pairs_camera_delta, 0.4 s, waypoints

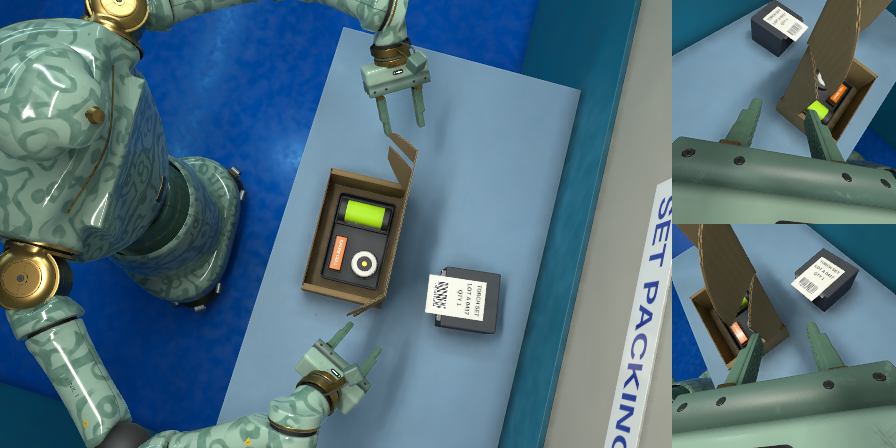R 42 202 1001, 50 -43 75, 75 64 -13, 52. L 125 -184 1074, 22 83 52, -96 28 -5, 52. Base. Camera 1241, -1 -19 -98

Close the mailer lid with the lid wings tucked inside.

R: position x=+47 y=+15 z=-6 rotation rx=+1.2 ry=-1.9 rz=-15.6 | L: position x=+49 y=+3 z=-3 rotation rx=-1.3 ry=+3.9 rz=+15.2
